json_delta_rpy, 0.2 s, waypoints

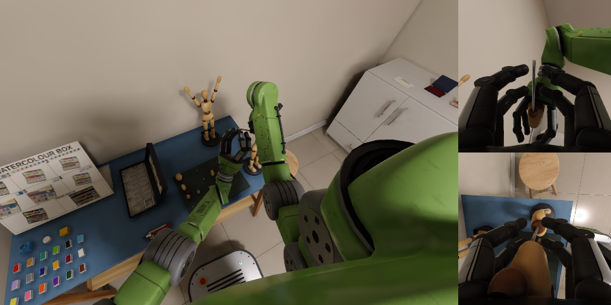R 519 -351 1027, 16 -22 -96, -98 -18 -12, 19, tips 18 -18 146, 18 17 147, -18 18 146, -18 -17 146. L 477 -226 1128, 47 -52 72, -86 -45 23, 17, tips 18 17 145, 18 -16 145, -18 -16 145, -18 16 145. Base. Head -23 56. Camera 98 -29 1635, 52 -22 -83, -39 -92 0

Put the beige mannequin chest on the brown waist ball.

{"right": {"position": {"x": 0.3, "y": -0.4, "z": -1.2}, "rotation": {"roll": 0.1, "pitch": 0.1, "yaw": 0.0}, "thumb": {"thumb_x": 0.0, "thumb_y": -0.1, "thumb_z": 0.0}, "index": {"index_x": 0.0, "index_y": 0.8, "index_z": 0.2}, "middle": {"middle_x": 0.0, "middle_y": 0.5, "middle_z": -0.4}, "ring": {"ring_x": 0.0, "ring_y": -0.4, "ring_z": -0.2}}, "left": {"position": {"x": 5.1, "y": -4.9, "z": 6.1}, "rotation": {"roll": 0.1, "pitch": 0.1, "yaw": 0.0}, "grip": 0.17, "thumb": {"thumb_x": 0.0, "thumb_y": 1.9, "thumb_z": 1.8}, "index": {"index_x": 0.0, "index_y": -2.8, "index_z": 1.6}, "middle": {"middle_x": 0.0, "middle_y": -2.6, "middle_z": 1.6}, "ring": {"ring_x": 0.0, "ring_y": 2.6, "ring_z": 1.6}}}
